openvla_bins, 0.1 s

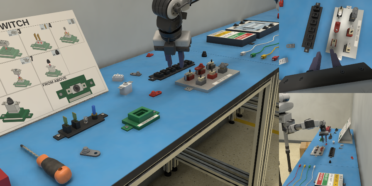R 122 -101 967, 21 64 74, 94 8 -33, 30. Base. Camera 379, -6 -92 -40

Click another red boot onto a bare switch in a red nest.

125 129 126 128 103 117 69 128 128 128
